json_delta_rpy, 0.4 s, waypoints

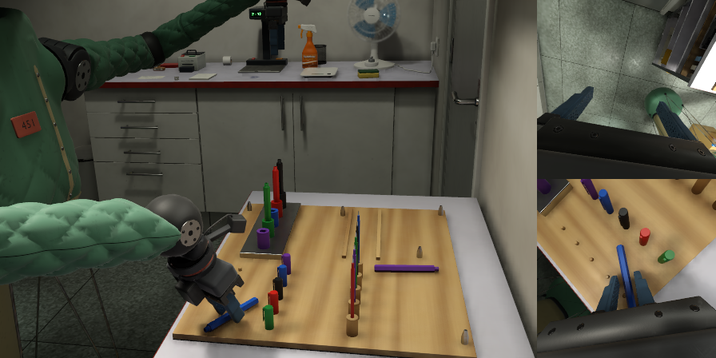R 608 -275 31, 25 40 -88, 84 -54 -1, 27. L 538 692 319, 0 0 -100, 0 -100 0, 110. Base. Camera 842 -1095 555, -18 92 -34, 98 18 -4

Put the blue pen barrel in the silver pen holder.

{"right": {"position": {"x": -0.4, "y": 1.0, "z": -2.2}, "rotation": {"roll": 0.0, "pitch": -0.1, "yaw": 0.0}}, "left": {"position": {"x": -0.7, "y": -0.1, "z": 0.4}, "rotation": {"roll": 0.0, "pitch": -0.1, "yaw": 0.0}}}
